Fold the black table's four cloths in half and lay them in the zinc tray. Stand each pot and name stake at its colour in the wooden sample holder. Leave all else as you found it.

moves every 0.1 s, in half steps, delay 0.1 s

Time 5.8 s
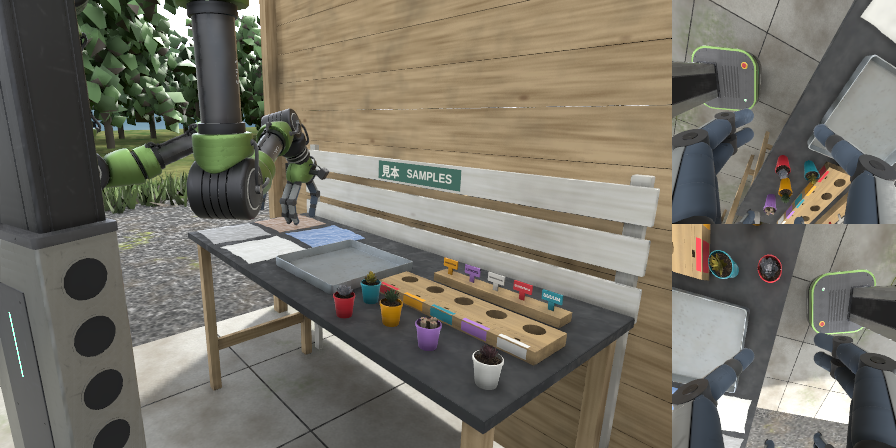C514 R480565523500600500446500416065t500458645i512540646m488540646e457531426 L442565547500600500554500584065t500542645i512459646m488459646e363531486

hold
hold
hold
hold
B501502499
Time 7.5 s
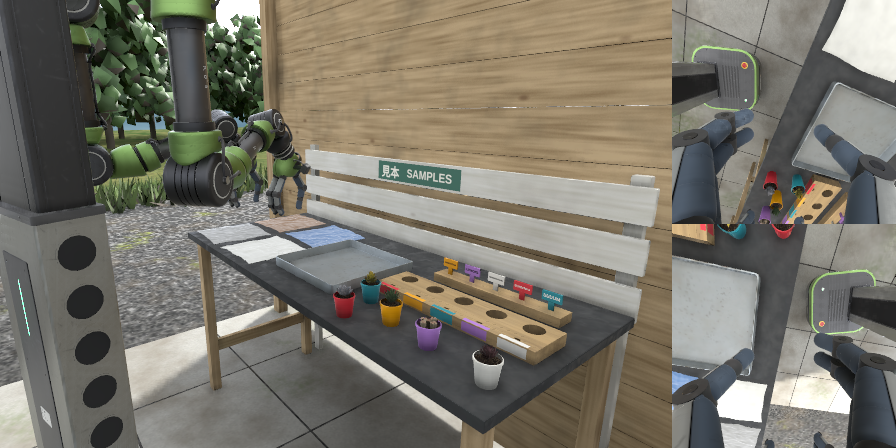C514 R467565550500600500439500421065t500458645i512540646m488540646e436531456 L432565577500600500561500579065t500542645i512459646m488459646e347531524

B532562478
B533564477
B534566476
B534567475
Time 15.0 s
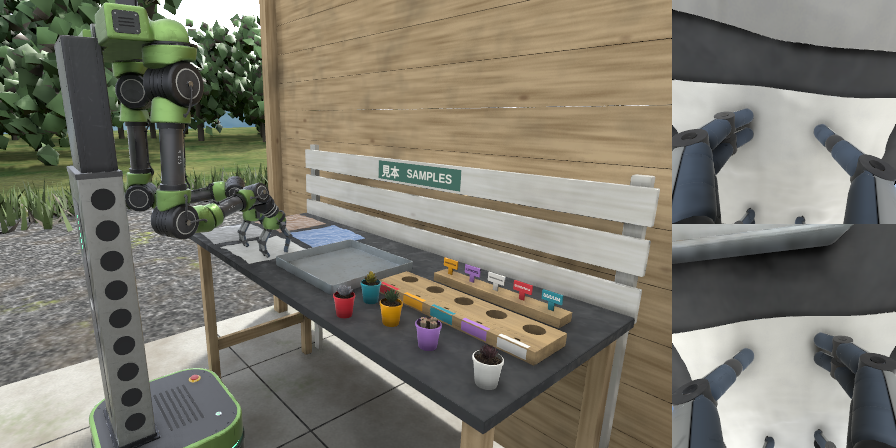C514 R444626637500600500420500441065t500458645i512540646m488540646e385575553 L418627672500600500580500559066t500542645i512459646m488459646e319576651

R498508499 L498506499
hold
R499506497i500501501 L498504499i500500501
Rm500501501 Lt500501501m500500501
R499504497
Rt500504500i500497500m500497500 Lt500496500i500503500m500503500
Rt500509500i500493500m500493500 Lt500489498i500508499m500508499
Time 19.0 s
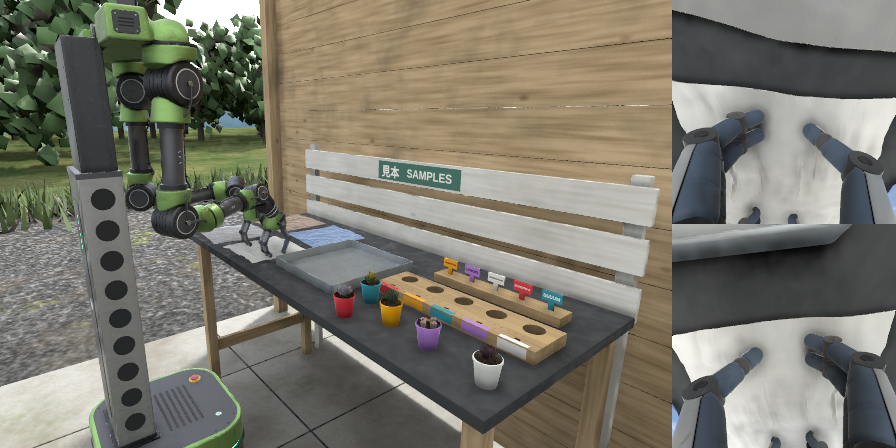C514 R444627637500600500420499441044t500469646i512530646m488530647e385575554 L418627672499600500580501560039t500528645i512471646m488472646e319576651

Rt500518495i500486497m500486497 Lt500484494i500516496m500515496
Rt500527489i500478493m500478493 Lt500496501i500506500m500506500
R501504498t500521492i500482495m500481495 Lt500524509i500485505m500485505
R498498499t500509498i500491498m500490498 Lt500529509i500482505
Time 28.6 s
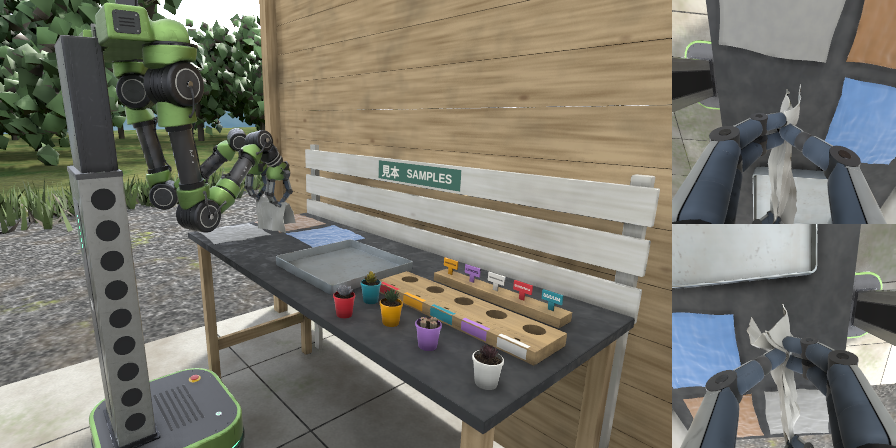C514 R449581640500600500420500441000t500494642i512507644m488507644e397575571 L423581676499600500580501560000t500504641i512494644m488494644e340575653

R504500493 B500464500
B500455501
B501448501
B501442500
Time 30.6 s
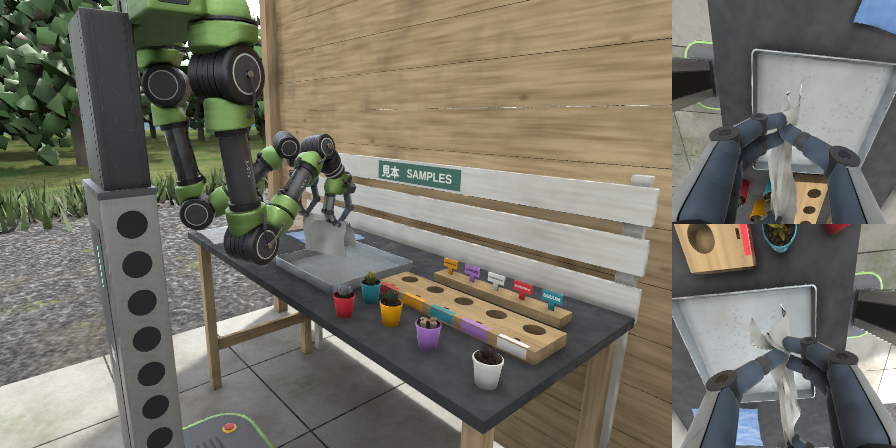C514 R503581568500600500420500440000t500494642i512507644m488507644e450575499 L476581604499600500580501560000t500504641i512494644m488494644e393575581

L499498496
hold
hold
hold
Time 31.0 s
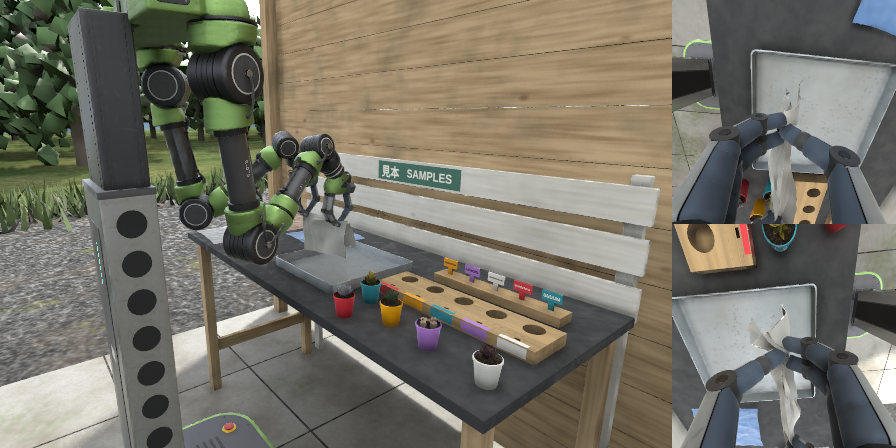C514 R503581568500600500420500440000t500494642i512507644m488507644e450575499 L476581604500600500580500560000t500504641i512494644m488494644e392575581

hold
hold
R508502507 L508502507
R518504514 L520504515
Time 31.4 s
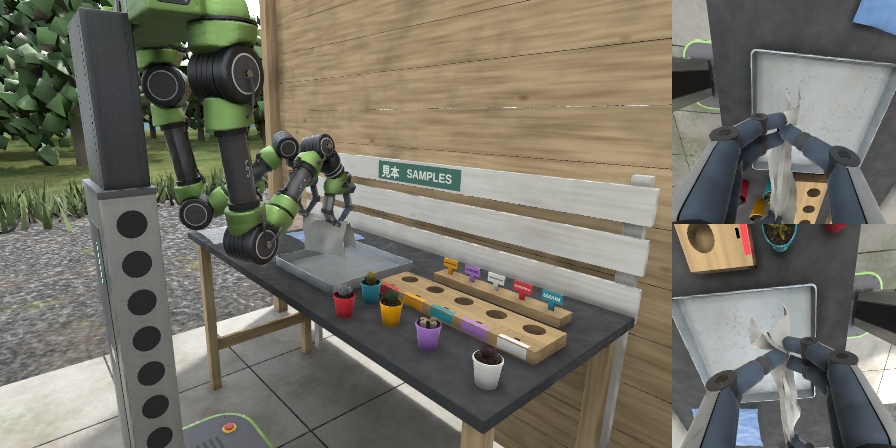C514 R503581568500600500420500440000t500494642i512507644m488507644e450575499 L476581604500600500580500560000t500504641i512494644m488494644e392575581

R530506523 L530506523
R536508526 L535508528
R539510530 L538510531
R540510532 L540510532
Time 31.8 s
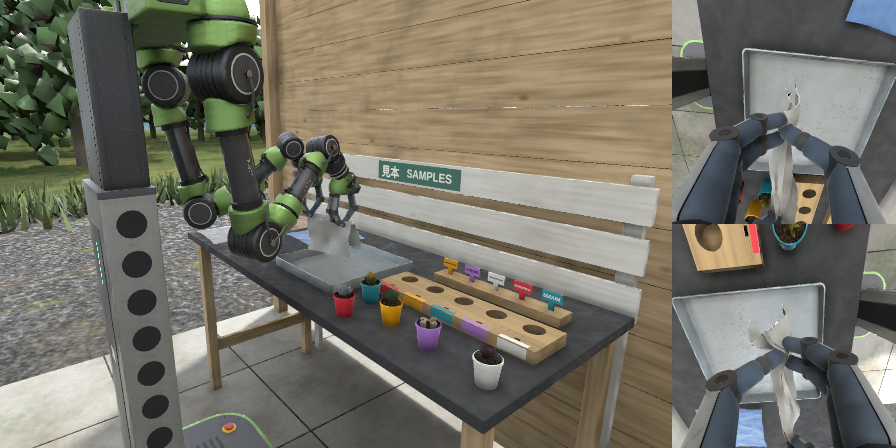C514 R507582571499600500420499440000t500494642i512507644m488507644e453575502 L480582607500600500580500560000t500504641i512494644m488494644e396574582

R544510533 L541510535
R545510536 L545510536
R547510537 L546512538
R548512539 L550512540
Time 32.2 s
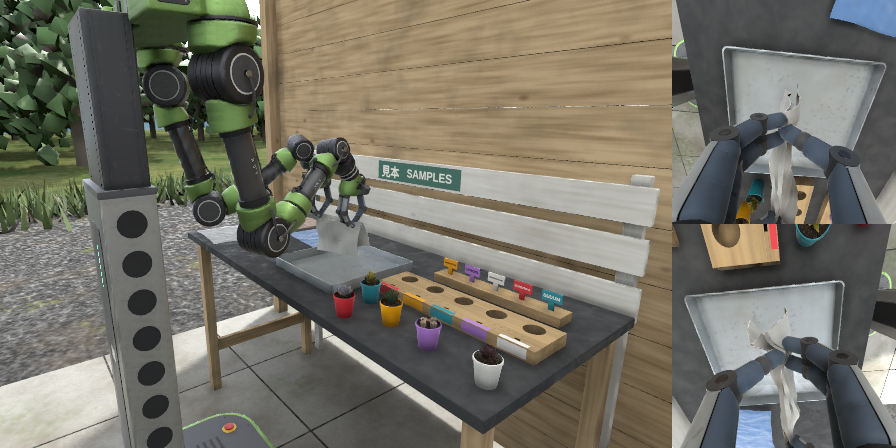C514 R515584577499600499420499440000t500494642i512507644m488507644e457573507 L488584613500600500580500560000t500504641i512494644m488494644e402573584

R550512540 L550512540
R550512540 L550512540
R550512540 L550512540
R550512540 L549512542
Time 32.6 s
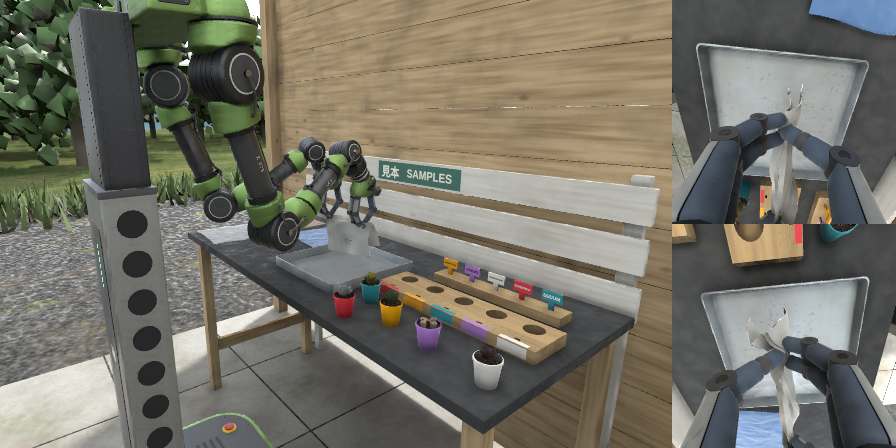C514 R523587584499600499420499440000t500494642i512507644m488507644e463571513 L497587620500600500580500560000t500504641i512494644m488494644e409571587

R550512540 L550512540
R551512538 L550512540
R549512537 L548512539
R547510537 L546512538
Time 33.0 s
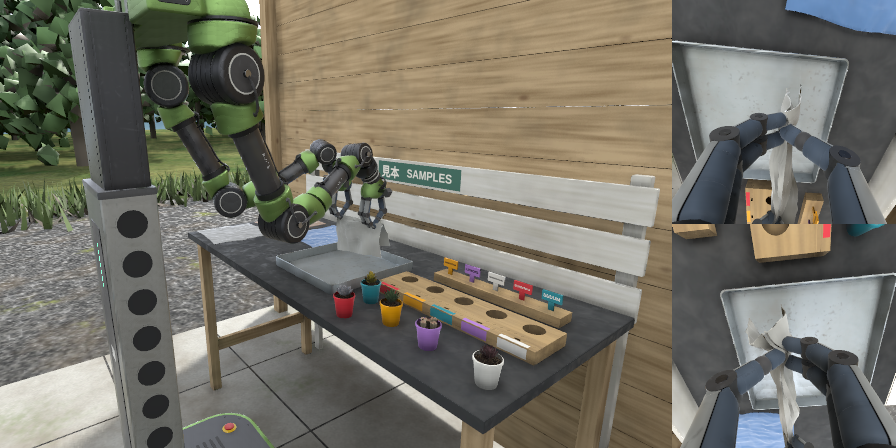C514 R532589591499600499420499440000t500494642i512507644m488507644e468568519 L506589627500600500580500560000t500504641i512494644m488494644e416567591

R545510536 L545510536
R543510535501502498500 L543510535
R540510532 L540510532
R539508530 L538510531
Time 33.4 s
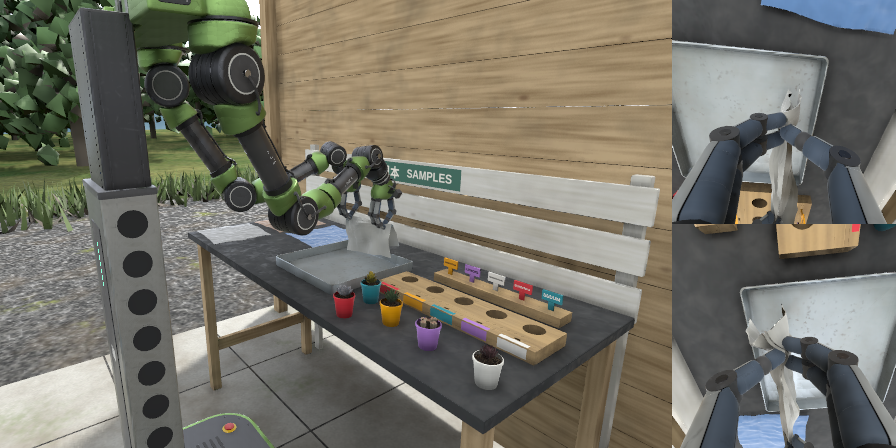C514 R540591597499600499420499440000t500494642i512507644m488507644e474564525 L514591633500600500580500560000t500504641i512494644m488494644e423564595

R536506526 L536508526
R530506523 L530506523
R520504515 L518502514
hold
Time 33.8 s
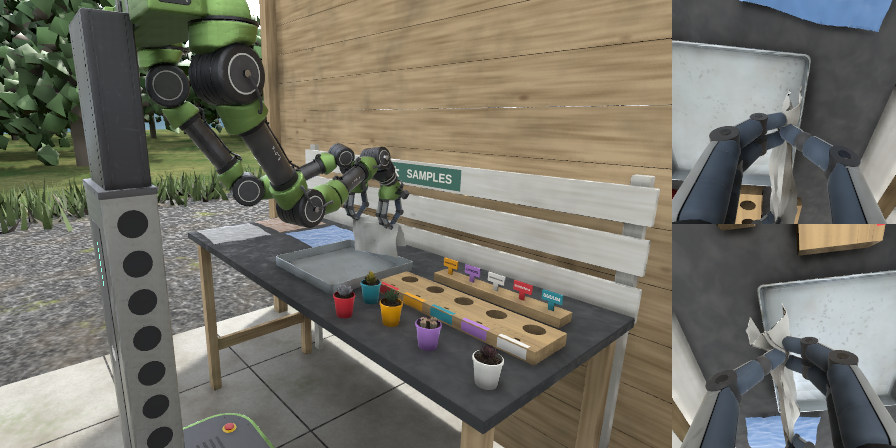C514 R547593602500600499419499441000t500494642i512507644m488507644e478560529 L520593638500600500580500560000t500504641i512494644m488494644e428560598

hold
hold
hold
L498500499
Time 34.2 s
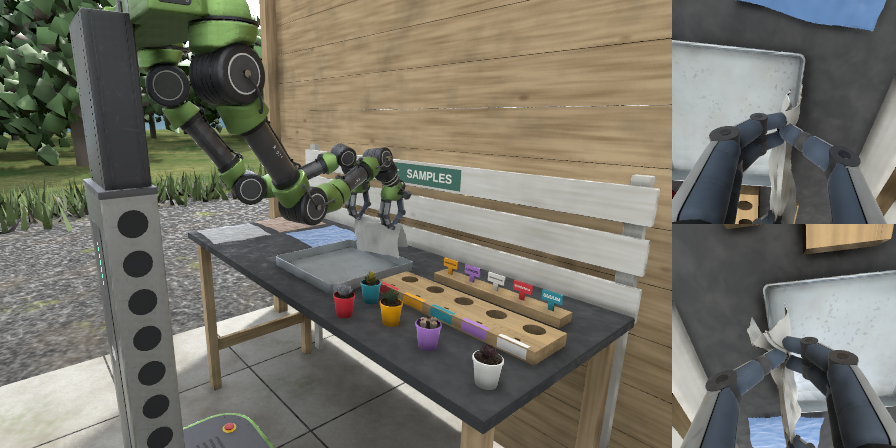C514 R548593603500600500419500441000t500494642i512507644m488507644e479559530 L522593639500600500580500560000t500504641i512494644m488494644e429559598

hold
hold
hold
R497504497503500499500 L496504499
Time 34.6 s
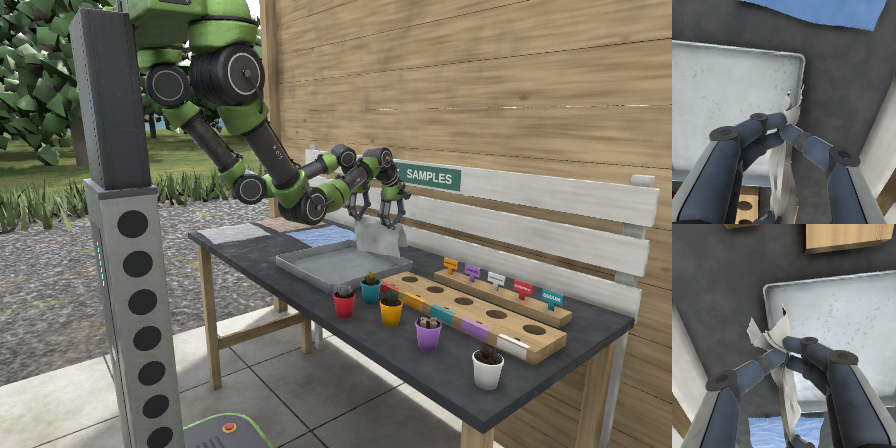C514 R548594604500600500419500441000t500494642i512507644m488507644e479560530 L522594639500600500580500560000t500504641i512494644m488494644e429559598

R497510497 L496510499
R497516497 L497516497501502498500
R497516497501500498500 L497518497
R495518496501498496500 L497520497503502499500
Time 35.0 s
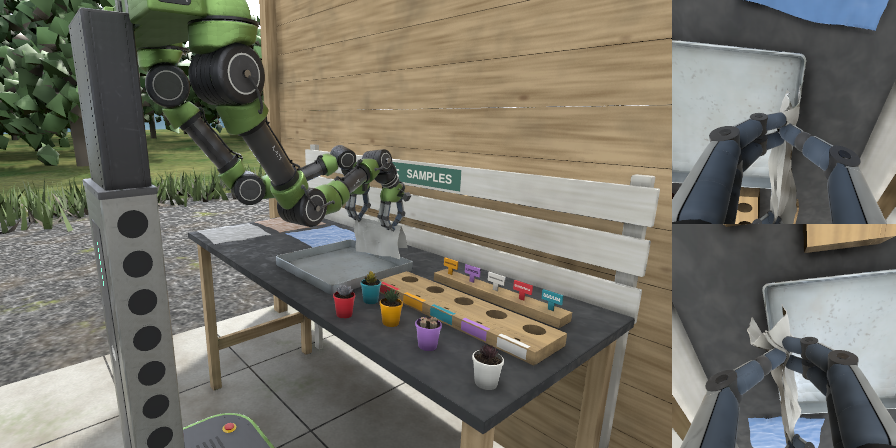C514 R548595603500600501419501441000t500494642i512507644m488507644e478560529 L521595639500600500580500560000t500504641i512494644m488494644e429560598

R495520496 L497520497503500499500
R495522496 L495522496503500497500
R496524494503500497500 L493522496
R492522493 L492522493503500497500
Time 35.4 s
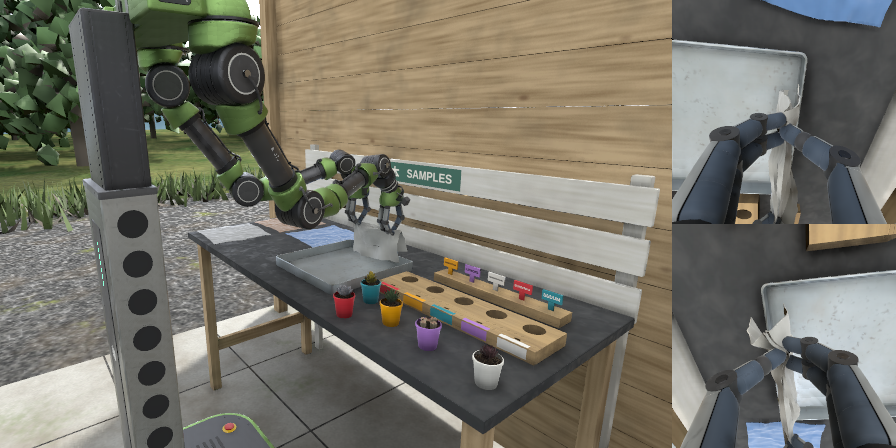C514 R548599603502600501420502440000t500494642i512507644m488507644e477562528 L521599639501600501581498559000t500504641i512494644m488494644e427561597

R487522489504500495500 L488520492504500495500
R485520489504500493500 L485520489504500493500
R484522486507500492500 L481520487504500493500
R484520486507500492500 L481522487504500493500
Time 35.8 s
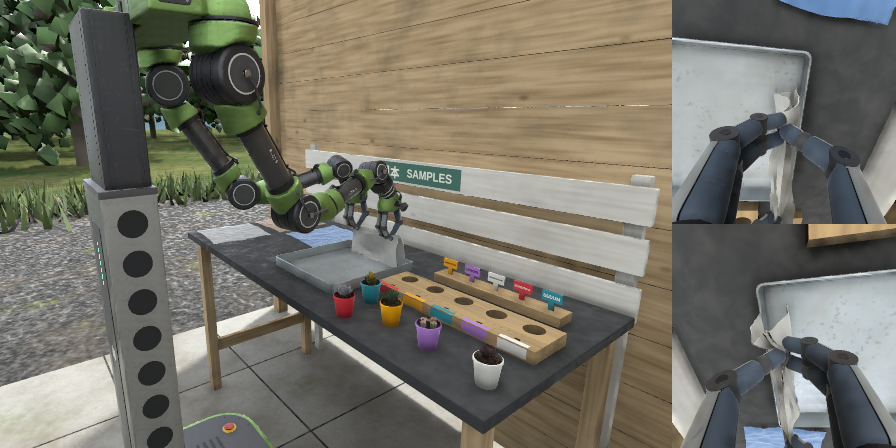C514 R546603602504600503420505440000t500494642i512507644m488507644e474564525 L520603638504600503580495559000t500504641i512494644m488494644e423563595

R482522486506500494500 L481522487507500492500
R481522487505500491500 L482522486507500492500
R479522487508500490500 L480522485508500490500
R480520485508500488500 L480520485508500488500
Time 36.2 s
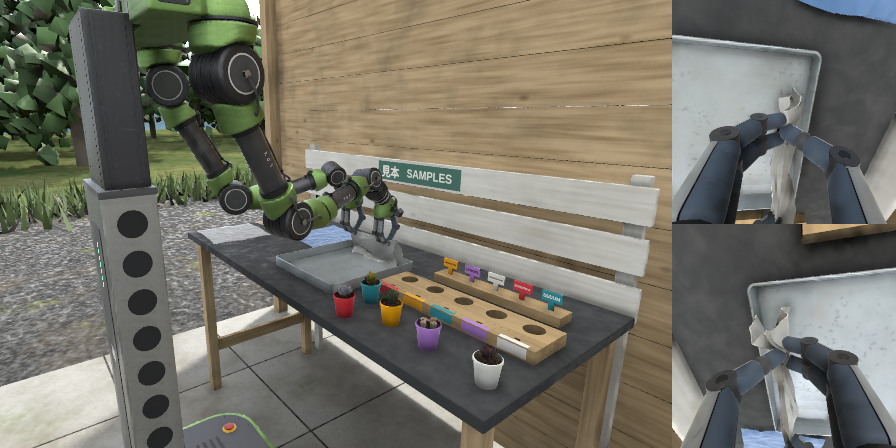C514 R544607600509599507420511441000t500494642i512507644m488507644e470567520 L517607636508599506580489559000t500504641i512494644m488494644e418567593

R478518484508500488500 L480520485508500488500
R480518485508500488500 L480518485510500489500
R480518485508500488500 L480518485510500489500
R480520483510500489500 L480518485511500487500
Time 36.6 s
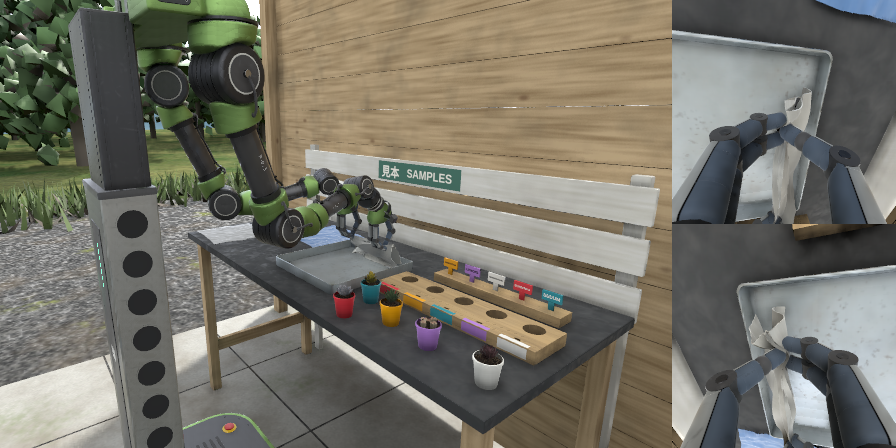C514 R540610598516598511421519441000t500494642i512506644m488507644e464571514 L514610634515598511579481558000t500504641i512494644m488494644e410570589

R478518482511500487500 L478520484509500486500
R478518484511500487500 L477520486508500488500m500518491
R478518484509500486500 L478518484508500488500
R480518485508500488500 L480516485508500488500
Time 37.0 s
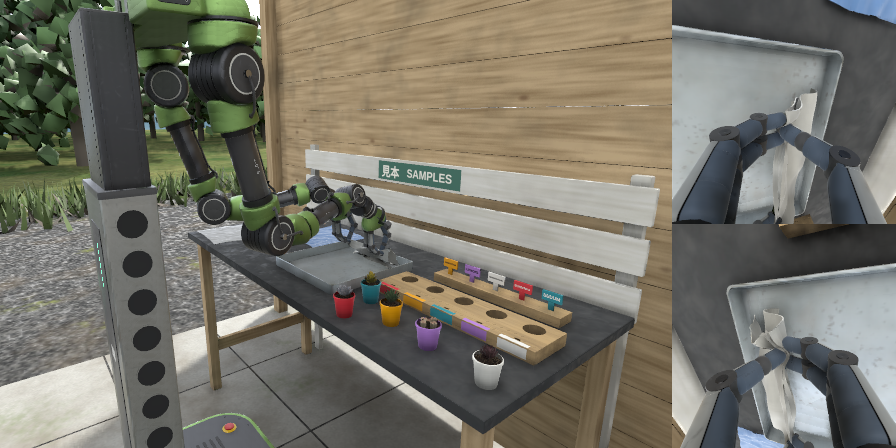C514 R537613595523596517423529443000t500494642i512506644m488507644e458573507 L511614631522596517577472557000t500504641i512494644m488494644e402573586

R480518483508500488500 L478518484510500489500
R480518485510500489500 L478518484510500489500
R480518485510500489500 L480518485508500488500
R480516485508500488500 L480516485508500488500
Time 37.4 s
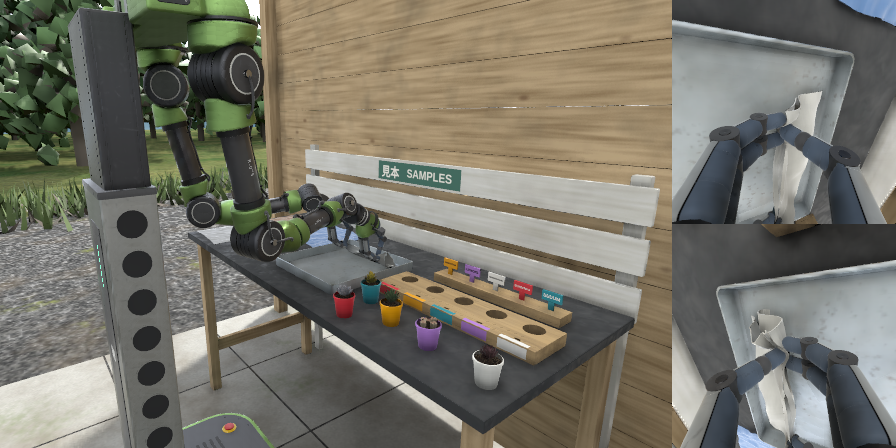C514 R534617593530593522426537444000t500494642i512506644m488507644e453575501 L508617629529593522575464555000t500504641i512494644m488494644e395575583

R480516485508500488500 L480516485508500488500
R480516485508500490500 L482516486508500488500
R482516486508500490500 L481516487508500490500
R481512487507500492500 L481514487507500492500
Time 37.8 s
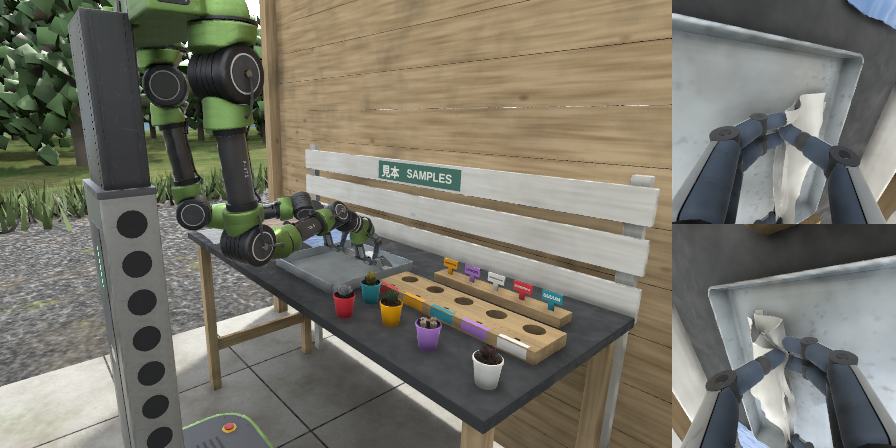C514 R531620591536590526428544446000t500494642i512506644m488507644e449576496 L505620627535590526572456553000t500504641i512494644m488494644e388576581

R481512487505500491500 L481512487506500494500
R481510487504500493500 L482510486504500493500
R484510486504500495500 L484508486504500493500
R484508486504500495500 L483508488
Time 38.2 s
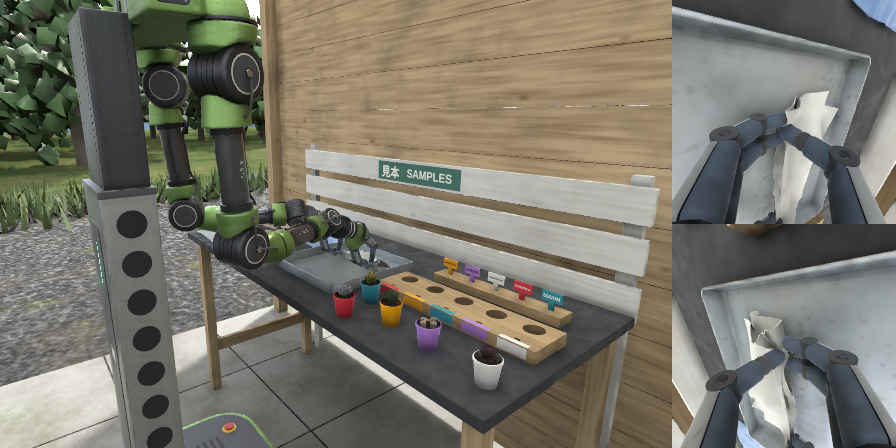C514 R528622589540587529431550448000t500494642i512506644m488507644e446576491 L502622625539587529570451552000t500504641i512494644m488494644e383576580

R487506489504500495500 L485506489504500495500
R490504492 L489504494
L495502496
hold
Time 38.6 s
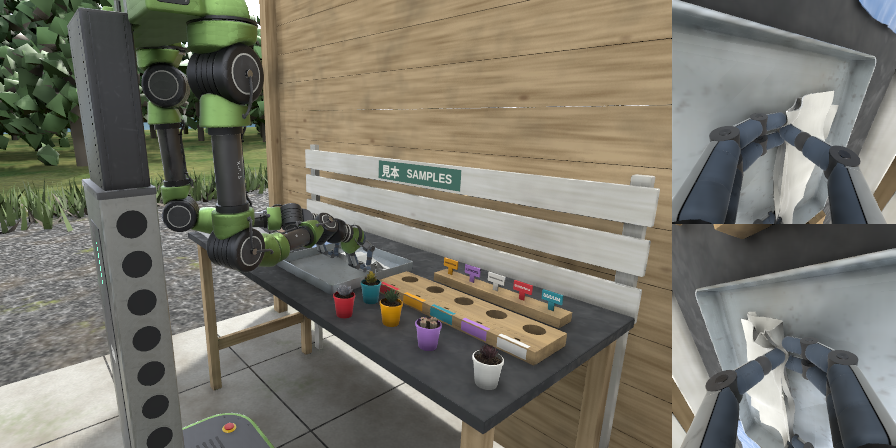C514 R526623587542585531432552449000t500494642i512506644m488507644e444576488 L499623623542585531569448551000t500504641i512494644m488494644e380576579

hold
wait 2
Rt500518489i500485492m500484492 Lt500483490i500515493m500515492
Rt500506497i500496498m500496498 Lt500496497i500504498m500504497
R499498497t500491502i500509501m500509501 L498496499t500512503i500491502m500490501
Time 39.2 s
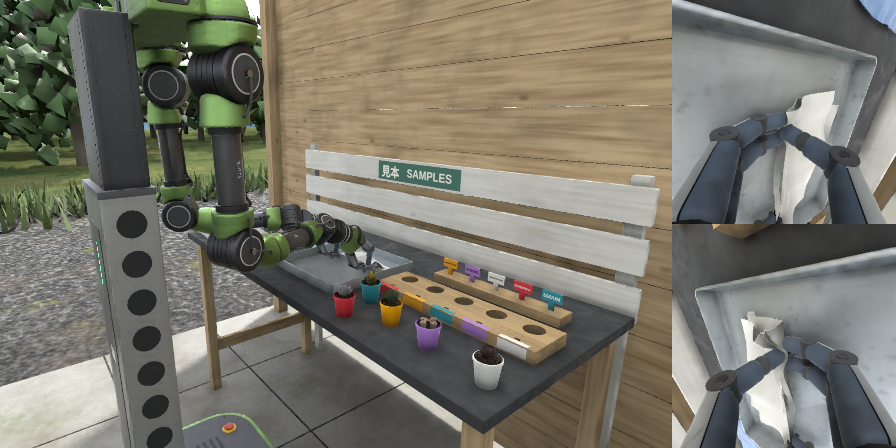C514 R526623587542585531432553449000t500494642i512506644m488507644e443576488 L499623623542585531569448551000t500504641i512494644m488494644e380576579

Rt500485503i500514502m500514502 Lt500517504i500486502m500485502
Rt500483504i500515502m500515502 Lt500519505i500485503m500484503
R498496499t500490503i500509502m500508502 Lt500510503i500491502m500491502
Rt500497501i500503501m500503501 Lt500503501i500497501m500497501
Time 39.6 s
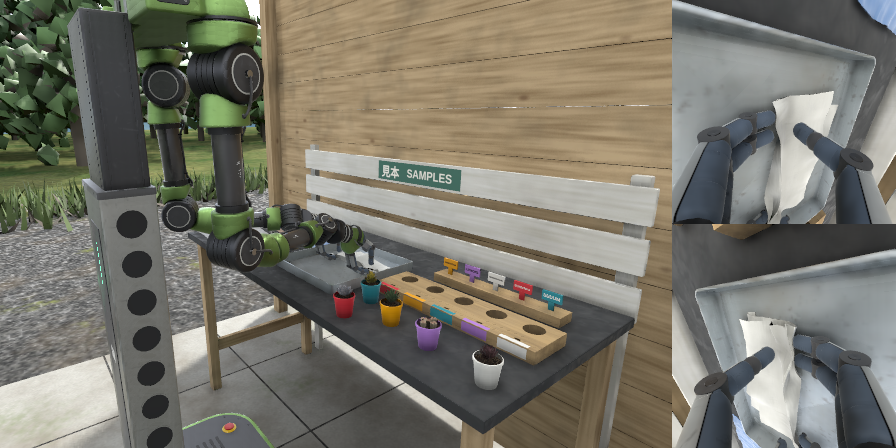C514 R526623587542585531432553449023t500479645i512519646m488520646e443576488 L499623623542585531569448551023t500521645i512481647m488480646e380576579

L498498499
R493498496 L493496496m500501500
R490496492 L488496492
R485496489 L485496489
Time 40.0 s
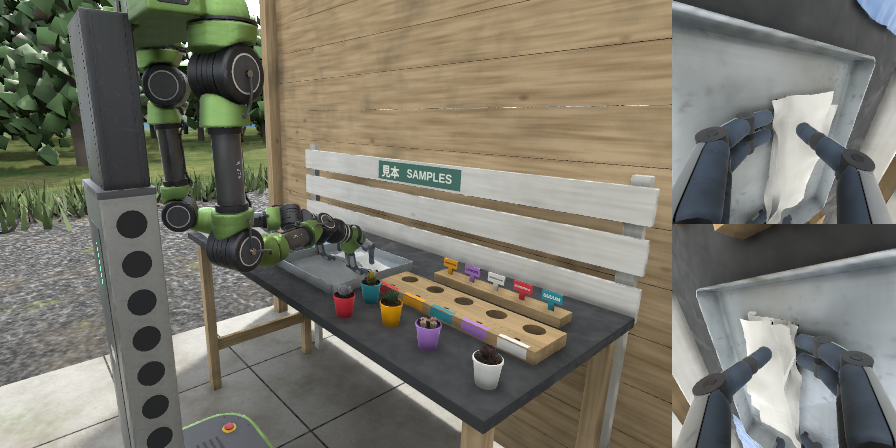C514 R526623586542585531432553449026t500478646i512521647m488521647e443576488 L499623623542585531569448551026t500522646i512479647m488479647e380576579

R485496489 L485498489
R483498488 L485498489
R485498489 L485498489
R485498489 L485498489
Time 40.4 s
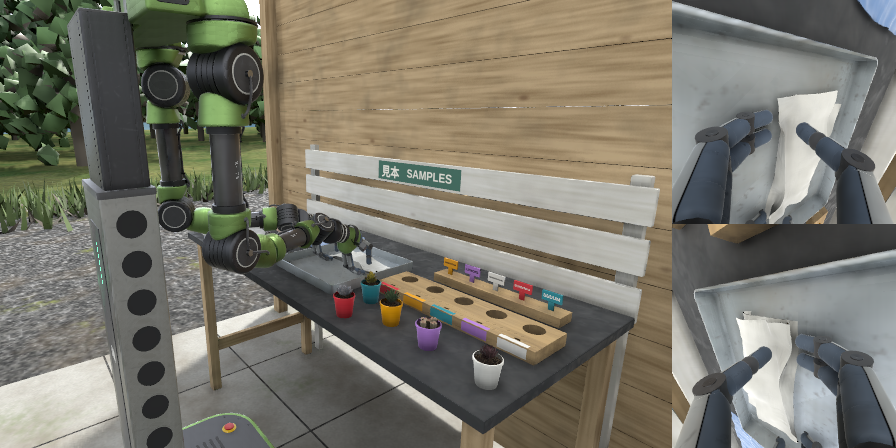C514 R523622585542585531432553449026t500478646i512521647m488521647e442576486 L497623621542585531569448551026t500522646i512479647m488479647e377576578

R485498489 L485498489
R485498489 L485496489
R485494489499502502500 L485494489
R485480489496502505500 L485480489496500505500
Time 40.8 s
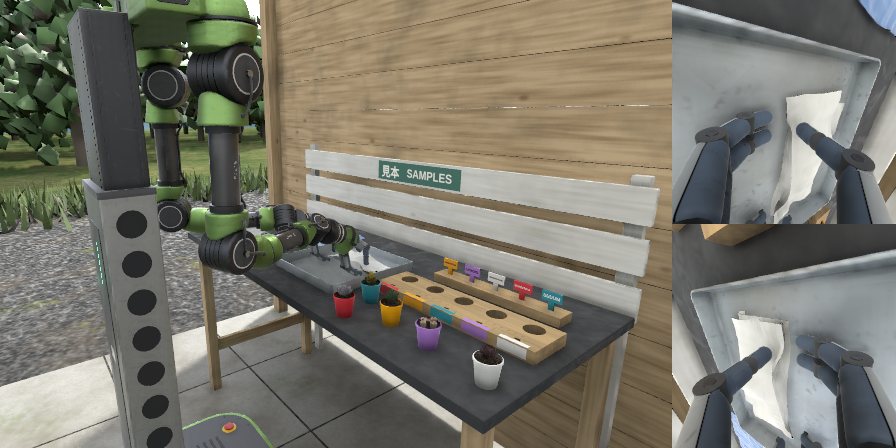C514 R521622583542585531432553449026t500478646i512521647m488521647e440576483 L494622619542585531569448551025t500522646i512479647m488479647e374576578

R483464488492500510500 L483466488492500510500
R483454488491500514500 L483452488489500513500
R483448488489500513500 L483448488489500513500
R490448492489500515500 L492448493489500515500
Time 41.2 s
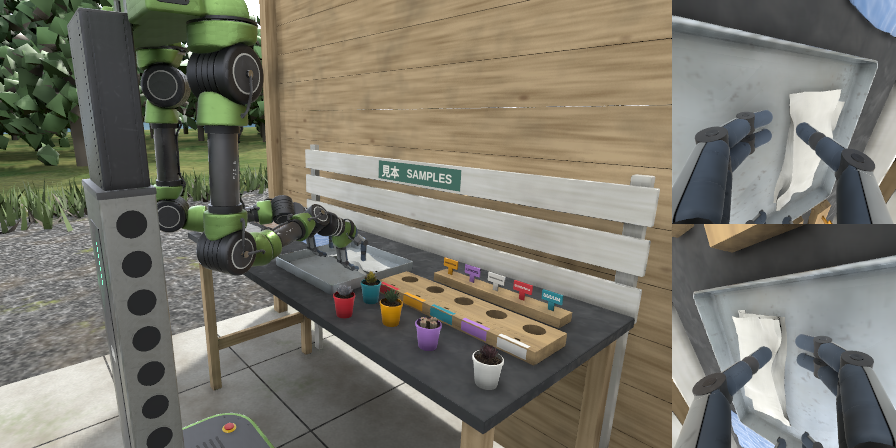C514 R518617581537588528429547448026t500478646i512521647m488521647e440576482 L491617617537589528571454553025t500522646i512479647m488479647e373576578

R498450499488500517500t500496500i500504500m500504500 L501448498488500517500t500503500i500497500m500496500
R505450504488500517500t500488500i500513500m500512500 L506450502488502517500t500512500i500488500m500488500
R508452507488498517500t500481500i500520500m500519500 L507450504488502517500t500520500i500480500m500480500
R508450507488498517500t500484500m500516500 L507450504488500517500
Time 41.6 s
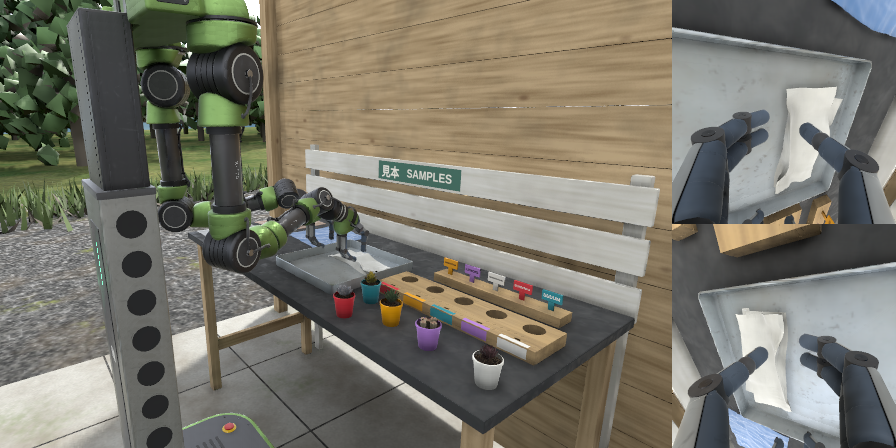C514 R518608581529593521425536445040t500471646i512528647m488528647e442576486 L491609617529593521575464555039t500529646i512473647m488473647e377576578

R506450506486500516500 L509448505488500517500
R506450506486500516500 L509450505488500517500i500496499
R508452507486500516500 L508452507486500516500
R509452505488500517500 L506452506486500518500
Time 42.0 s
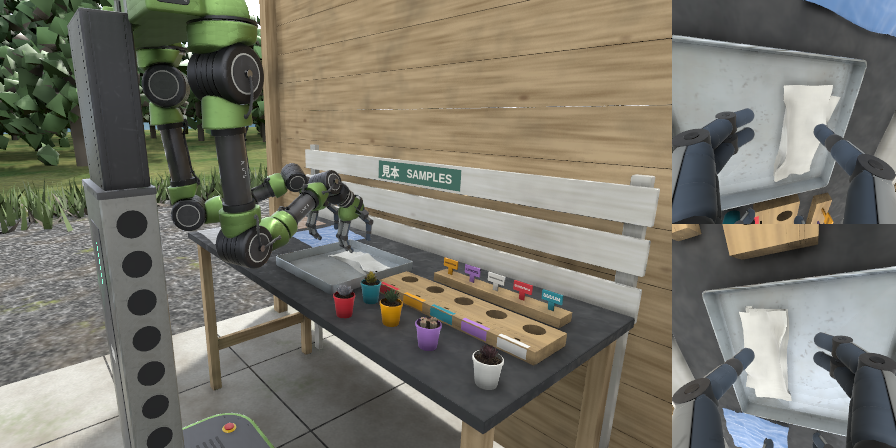C514 R519600582519597514422524442065t500458646i512541647m488540647e447576494 L493600618519597514578476557065t500542646i512460647m488460647e386576580

R509450505488500517500 L506450506487500519500
R508450507488500517500 L508450507488500517500
R508450507486500518500 L508450507488500517500
R508452507486500518500 L509450505488500517500
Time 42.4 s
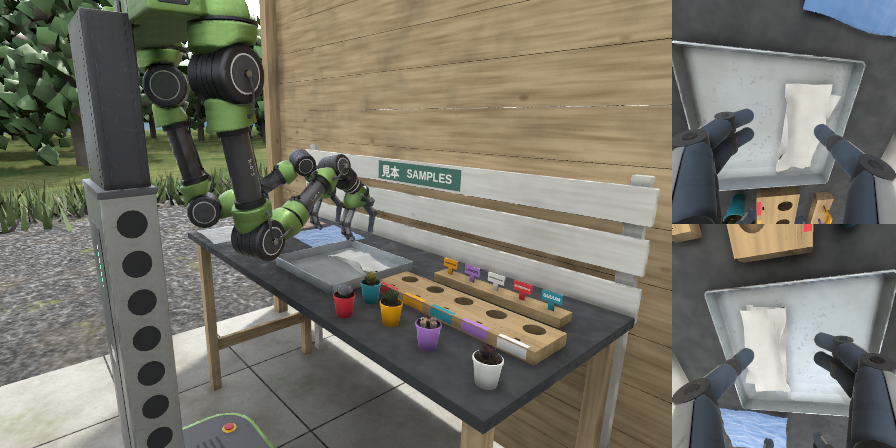C514 R521592583509599507420512441066t500458646i512541647m488540647e454575503 L494592619509599507580489559066t500542646i512459646m488459647e397574583

R506454506488500517500 L507452504488500517500
R505468504492500512500 L505466504
R502482501
L498494499
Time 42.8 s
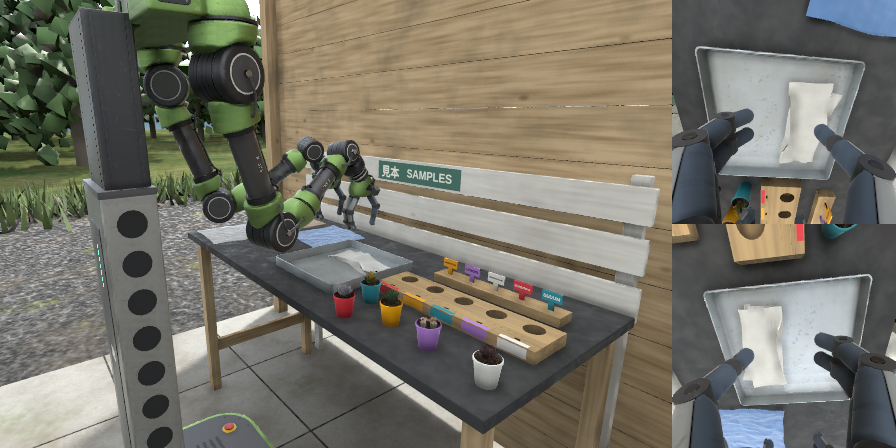C514 R522586584500600501420501440066t500458646i512541647m488541647e461572512 L495586620500600501581499559066t500542646i512459646m488459647e407571587

hold
hold
hold
B500502500
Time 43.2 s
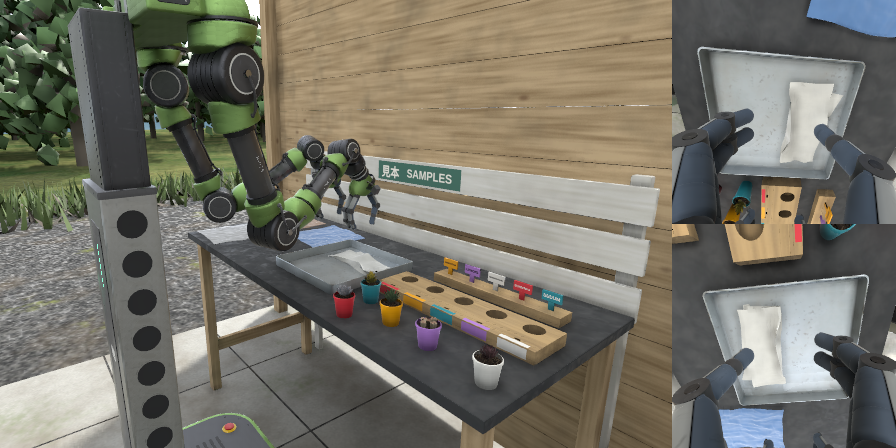C514 R522585584500600500420500440066t500458646i512541647m488541647e462571513 L495585620500600500581500559066t500542646i512459646m488459647e408571587

B500510500
B500521500
B500532500
L491500508498500499500 B500541500
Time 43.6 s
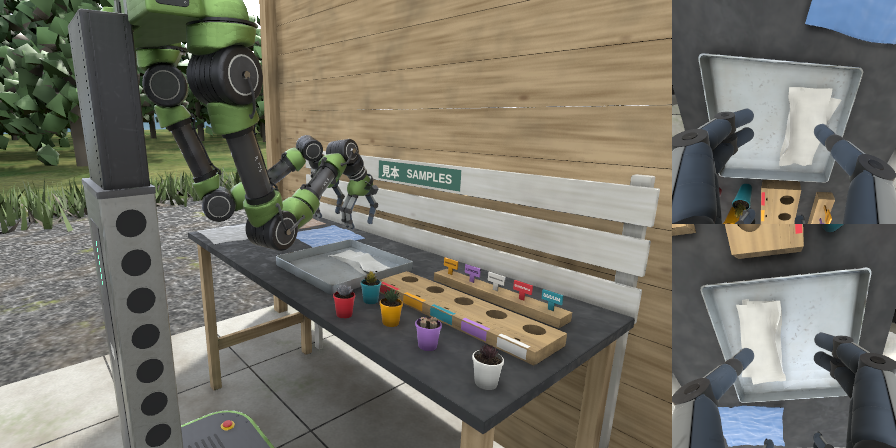C514 R519586587499600501420500440066t500458646i512541647m488541647e459571516 L493585623500600501581500559066t500542646i512459646m488459647e406571590

B500550501
B500557501
R498498499 L498498499 B500563501
B500566500
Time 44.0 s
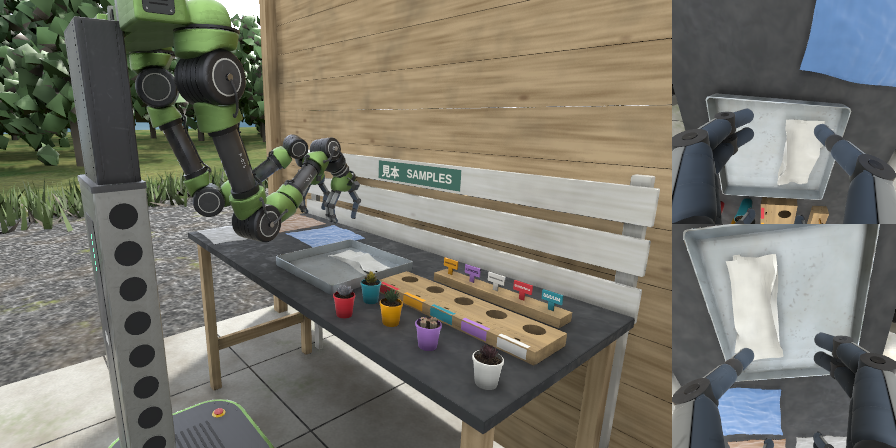C514 R505586606500600500420500440066t500458646i512541647m488541647e447571533 L479585642500600500581500559066t500542646i512459646m488459647e394571607

B500567500
B500567501
B500566501
B501562501
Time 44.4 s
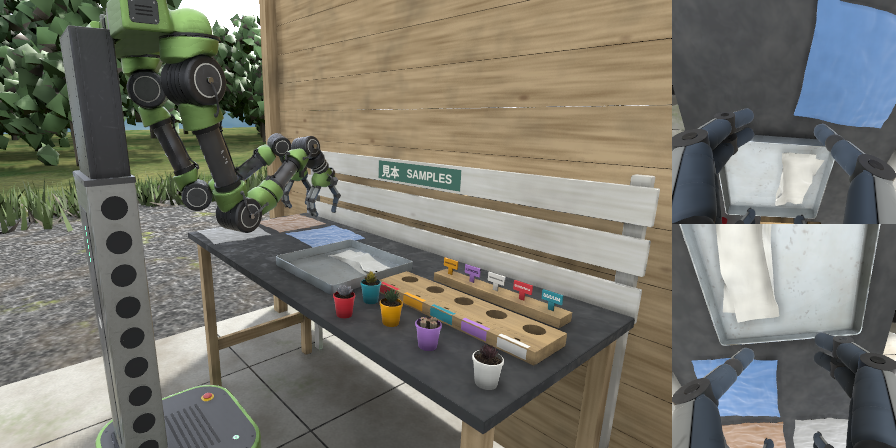C514 R488585630500600500420500440066t500458646i512541647m488541647e431571556 L461585665500600500581500559066t500542646i512459646m488459647e377571630

B501556500
B500549500
B500540500
B500531501
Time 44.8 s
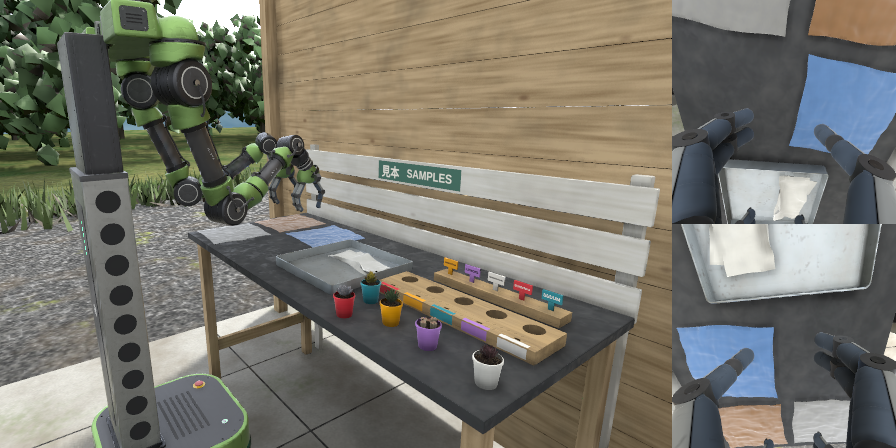C514 R474585649500600500420500440066t500458646i512541647m488541647e416571575 L447585685500600500580500559066t500542646i512459646m488459647e362571650

B500520501
B500509500
hold
hold
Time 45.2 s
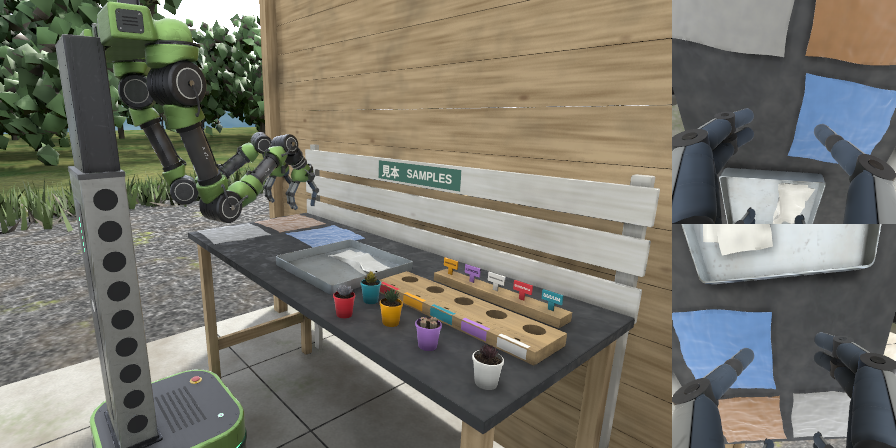C514 R470585655500600500420500440066t500458646i512541647m488541647e411571583 L443585691500600500580500559066t500542646i512459646m488459647e357571657

hold
hold
hold
hold
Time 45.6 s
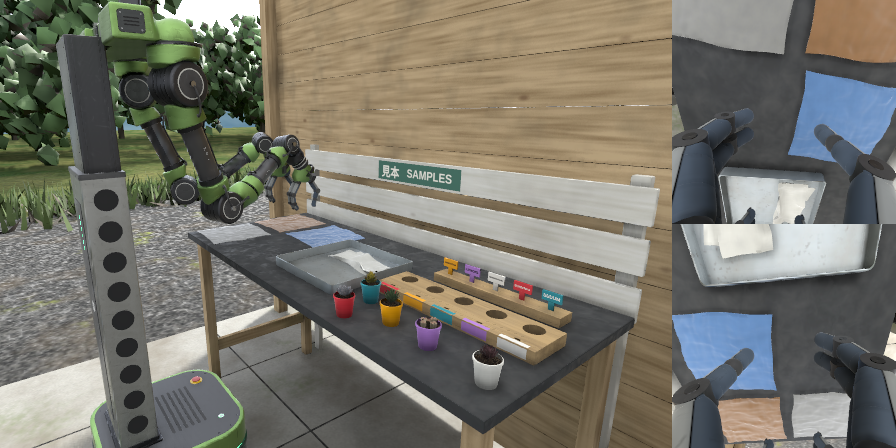C514 R471585654500600500420500440066t500458646i512541647m488541647e411571583 L444585690500600500580500559066t500542646i512459646m488459647e357571657

hold
hold
R512500508t500502500i500498500m500498500 L512500508t500498500i500503500m500502500
R523502518t500505500i500495500m500495500 L527502520t500490500i500505500m500505500
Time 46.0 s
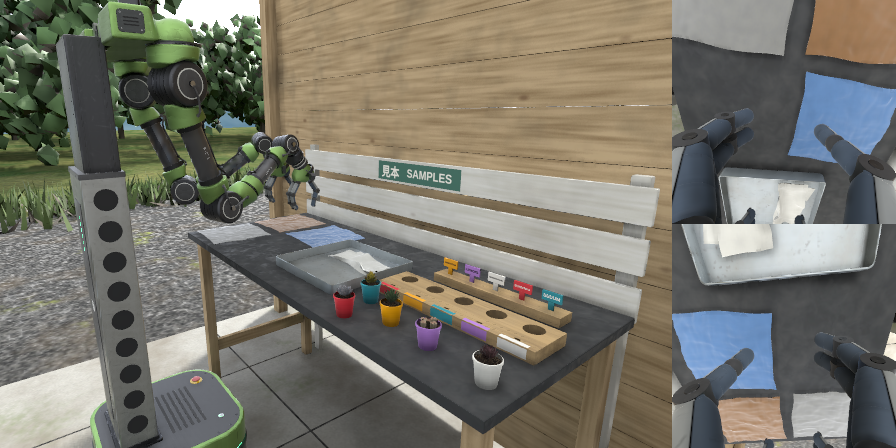C514 R470585654500600500420500440066t500458646i512541647m488540647e411571583 L444585690500600500580500559066t500542646i512459646m488459647e357571657

R536506531 L540506532
R545508536t500505500i500495500m500495500 L548508539t500495500i500505501m500505500
R550508540t500505500i500495500m500495500 L553508543t500497499i500505500m500505499
R553506543t500505500i500495500m500495500 L557506544t500498500i500505500m500505500
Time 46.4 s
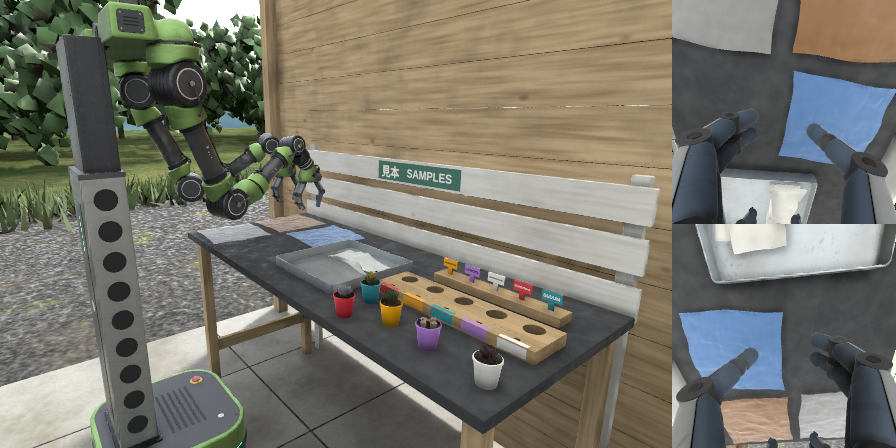C514 R477587659500600500420500440055t500463646i512536647m488535647e414570587 L450587695500600500580500559052t500534646i512465647m488464647e362569660

R553508543t500504499m500497499 L561506546t500493498m500504499
R554508546t500512497i500490498m500490498 L563508546t500499500m500502500
R554508546t500501500i500499500m500499500 L562508548t500501500
R554508546 L560508548
